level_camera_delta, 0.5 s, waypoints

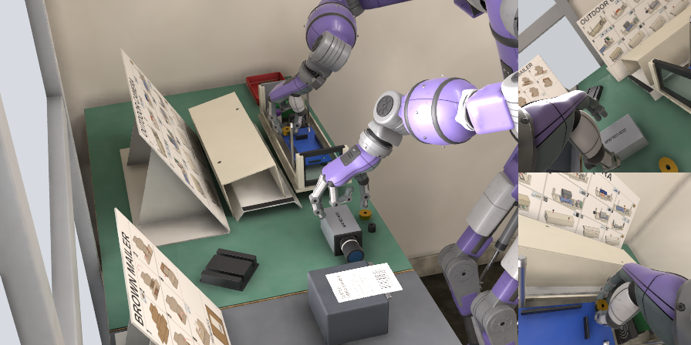R 6 922 1660, 0 100 1, -93 0 37, 19, tips 15 28 125, 25 61 126, 6 62 126, -11 43 55. L 105 917 1323, 0 100 0, 97 0 23, 70, tips 15 -4 125, 24 -89 126, 7 -90 125, -10 -41 66. Base. Camera 959, -3 53 85, 100 6 0

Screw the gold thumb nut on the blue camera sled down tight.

R500501500500458500509t500495499i500506499m500506500r500500501 L500500500t500500500i500500500r500500500 B500500500
